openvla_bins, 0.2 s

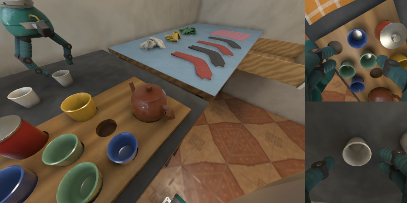R -320 -120 338, -11 66 75, -48 62 -62, 65, tips 0 -42 145, 12 41 146, -12 40 146. L -205 46 64, 0 70 72, -27 -69 67, 61, tips 0 40 146, 12 -38 146, -12 -39 147. Base. Head -46 46. Camera 1035, 0 -70 -72

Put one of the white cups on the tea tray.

127 131 132 128 128 128 132 128 128 128 128 128 128 128 128 128 98 122 126 128 115 115 125 128 128 128 128 128 128 128 128 128 128 128 128 128 128
